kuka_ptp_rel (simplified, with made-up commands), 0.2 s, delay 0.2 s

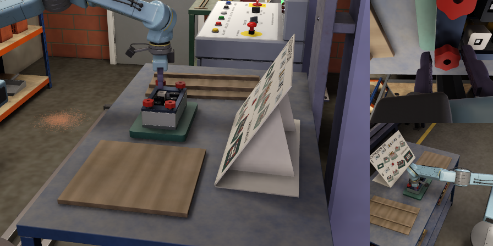R joints -38 70 -54 56 26 89 -46, 705 212 99, 0 1 -100, 23 -97 -1, 37. Torso joints 576. Base. Camera 1025 -1158 615, -16 89 -43, 98 18 0

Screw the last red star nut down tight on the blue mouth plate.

PTP_REL {A1 1.77, A2 -2.36, A3 5.49, A4 1.90, A5 -3.91, A6 -3.18, A7 -21.57}
